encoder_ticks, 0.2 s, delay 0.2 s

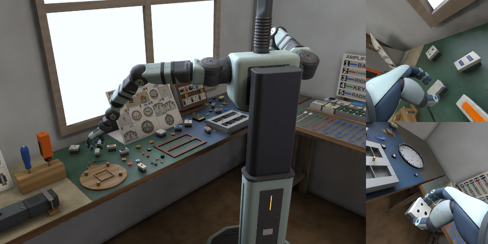R joints 112 2 34 133 69 29 75, 381 -197 120, 0 1 -100, 77 -64 0, 40, tips 13 12 105, 21 64 105, 5 65 105, -9 36 47. L joints 107 81 16 64 33 13 -5, 265 747 47, 0 0 -100, 3 -100 0, 35, tips 13 -16 105, 20 -63 105, 5 -63 105, -8 -34 56. Torso joints 819. Base. Camera -1217 537 800, 91 -14 -40, -16 -99 -2
3326,2076,2431,3565,2837,2383,2902,40,13,12,105,21,64,105,5,65,105,-9,36,47,3268,2969,2233,2772,2429,2192,1993,35,13,-16,105,20,-63,105,5,-63,105,-8,-34,56,819,0,0,2048

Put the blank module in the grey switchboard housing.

3326,2075,2431,3566,2837,2383,2903,25,14,35,100,20,52,103,4,54,102,-8,35,47,3186,2935,2243,2756,2391,2169,2044,35,13,-15,105,20,-63,105,5,-62,105,-8,-34,56,819,0,0,2048
